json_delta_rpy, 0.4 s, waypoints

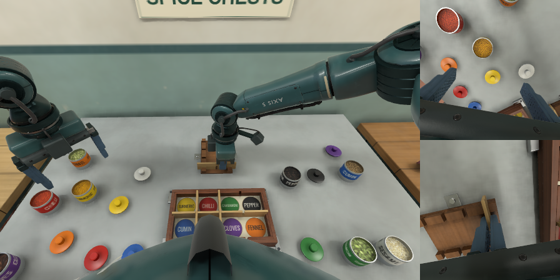R 464 -39 28, 0 0 -100, -100 -2 0, 4. L 367 301 149, 0 0 -100, 70 -71 0, 110. Base. Head 0 46. Camera 110 0 501, 70 0 -72, 0 -100 0

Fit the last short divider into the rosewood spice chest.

{"right": {"position": {"x": -4.6, "y": -1.8, "z": 65.4}, "rotation": {"roll": 0.1, "pitch": -0.2, "yaw": 3.0}, "grip": 0.00}}
